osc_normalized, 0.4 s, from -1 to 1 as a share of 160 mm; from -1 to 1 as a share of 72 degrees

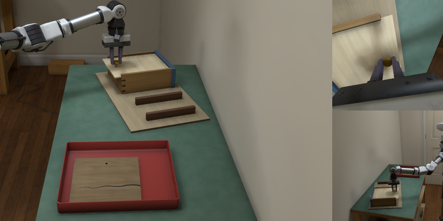R 907 108 115, -1 1 -100, -93 37 1, 23. Base. Camera -182 -1336 865, 61 63 -48, 73 -68 4

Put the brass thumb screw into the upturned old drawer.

[0.000, -0.001, -0.052, 0.000, 0.000, 0.000, 1.00, 0.000, 0.000, 0.000]
